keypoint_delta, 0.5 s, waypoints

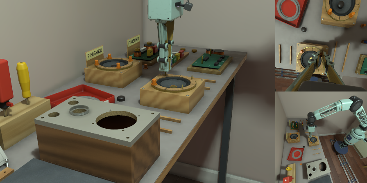R 89 358 1135, -1 100 1, 45 -1 89, 12. Camera 1316, -1 38 93, 100 2 0

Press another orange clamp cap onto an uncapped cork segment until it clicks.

R500530501502500502498500494
